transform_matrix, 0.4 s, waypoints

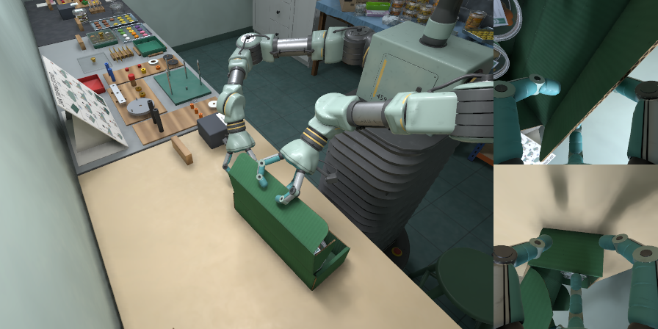R 517 -183 72, 14 55 -82, -90 41 12, 71, tips 0 -43 146, 37 22 145, -38 22 145. L 584 23 230, 72 2 -69, 31 89 35, 46, tips 0 32 134, 26 -15 132, -27 -15 132. Base. Camera 891 365 805, -39 -58 -72, -82 58 -2
right matrix: -0.407 -0.902 0.143 0.517 -0.725 0.414 0.550 -0.183 -0.556 0.120 -0.823 0.072; gripper: 0.071; thumb: 0.000 -0.043 0.146; index: 0.037 0.022 0.145; middle: -0.038 0.022 0.145
left matrix: -0.619 0.308 0.722 0.584 0.463 0.886 0.019 0.023 -0.634 0.346 -0.691 0.230; gripper: 0.046; thumb: 0.000 0.032 0.134; index: 0.026 -0.015 0.132; middle: -0.027 -0.015 0.132
base: 0.000 0.000 0.000

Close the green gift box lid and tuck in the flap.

right matrix: -0.415 -0.899 0.137 0.515 -0.749 0.423 0.510 -0.188 -0.517 0.109 -0.849 0.056; gripper: 0.056; index: 0.037 0.022 0.146; middle: -0.006 0.005 0.135
left matrix: -0.728 0.374 0.575 0.581 0.463 0.886 0.010 0.022 -0.505 0.274 -0.818 0.299; gripper: 0.045; thumb: 0.000 0.031 0.132; index: 0.027 -0.016 0.132; middle: -0.027 -0.016 0.132
